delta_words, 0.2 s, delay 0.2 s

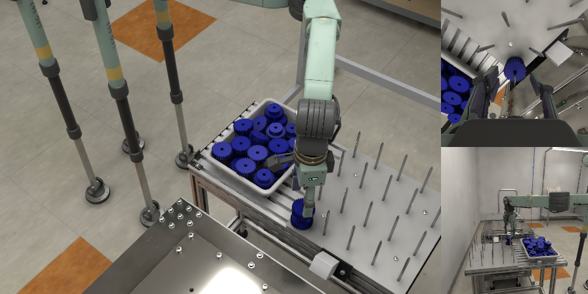R 145 912 641, 0 100 -1, 6 -1 -100, 61. Base. Camera 1016, -3 75 66, 100 4 0

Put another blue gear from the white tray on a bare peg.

R right 14 up 32 away 70 tipleft 1 B500500500
